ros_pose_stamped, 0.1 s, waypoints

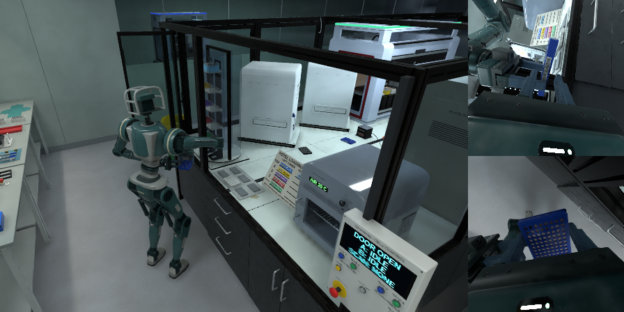R 305 -75 106, 0 0 -100, 31 -95 0, 83. L 262 -26 99, 30 -95 1, 0 -1 -100, 34. Base. Camera -1261 -1384 1254, 77 43 -48, 49 -87 0
right_pose: {position: {x: 0.3054, y: -0.0753, z: 0.1058}, orientation: {x: -0.988, y: -0.157, z: 0.002, w: 0.000}}
right_gripper: {position: 0.0832}
left_pose: {position: {x: 0.2623, y: -0.0255, z: 0.0987}, orientation: {x: -0.108, y: 0.695, z: -0.702, w: 0.110}}
left_gripper: {position: 0.0343}
base: {forward: 0.0000, left: 0.0000, turn_left: 0.000}

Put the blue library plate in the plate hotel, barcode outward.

right_pose: {position: {x: 0.3051, y: -0.0756, z: 0.1058}, orientation: {x: -0.988, y: -0.155, z: 0.004, w: 0.002}}
right_gripper: {position: 0.0730}
left_pose: {position: {x: 0.2694, y: -0.0480, z: 0.0987}, orientation: {x: -0.107, y: 0.695, z: -0.702, w: 0.110}}
base: {forward: -0.0008, left: -0.0001, turn_left: 0.000}
